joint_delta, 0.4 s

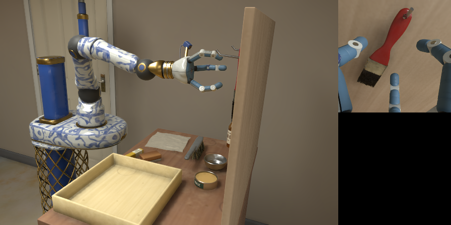R joints 68 41 56 82 125 21 -70, 740 -289 460, 100 -4 7, -4 -100 0, 83, tips 0 -55 147, 40 24 146, -40 23 147. Torso joints 575. Camera 849 -1121 584, -29 91 -31, 95 32 3

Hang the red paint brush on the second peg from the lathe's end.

R624411528659523586512507t500501500i505503500m495503500
